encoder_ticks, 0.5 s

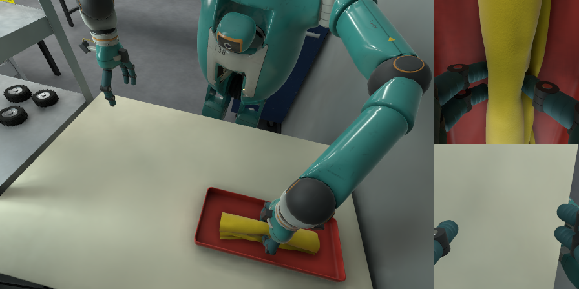R joints 80 75 -75 117 91 -80 -134, 398 -256 138, 0 0 -100, -97 -22 0, 92, tips 0 -55 146, 12 54 147, -12 54 147. L joints 81 47 -89 57 -78 74 36, 554 287 25, -10 -2 -99, 97 22 -11, 26, tips 0 21 144, 12 -22 146, -12 -22 146. Torso joints 487. Base. Camera 779 182 552, -61 -18 -77, -40 91 11
2959,2902,1196,3377,3087,1135,525,92,0,-55,146,12,54,147,-12,54,147,2971,2588,1038,2693,1161,2895,2459,26,0,21,144,12,-22,146,-12,-22,146,487,0,0,2048

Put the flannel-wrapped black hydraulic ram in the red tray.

2959,2902,1196,3377,3087,1135,525,93,0,-55,146,12,54,147,-12,54,147,2987,2623,1033,2758,1125,2857,2504,44,0,31,145,12,-30,146,-12,-30,147,487,0,0,2048
